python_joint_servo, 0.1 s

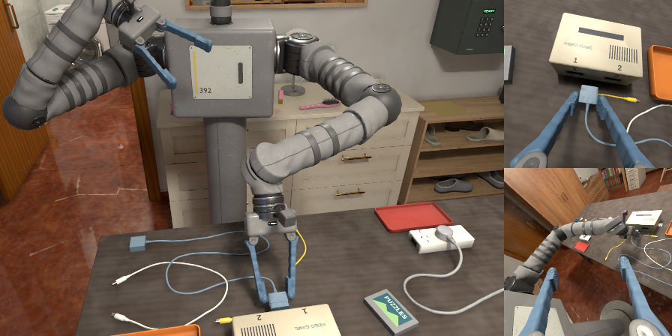R joints 71 42 -19 141 -111 100 23, 340 -59 393, 30 81 -51, 75 -53 -40, 124. L joints 85 27 -97 89 -151 85 54, 690 123 36, 53 8 -85, 14 -99 0, 36. Camera 1203 58 634, -86 3 -52, 3 100 1
right.servo_j([1.236, 0.725, -0.339, 2.465, -1.935, 1.754, 0.409])
right.gripper.move(0.124)
left.servo_j([1.486, 0.473, -1.696, 1.551, -2.634, 1.485, 0.938])
left.gripper.move(0.036)

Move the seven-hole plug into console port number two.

left.servo_j([1.492, 0.375, -1.704, 1.466, -2.618, 1.490, 0.949])
left.gripper.move(0.026)
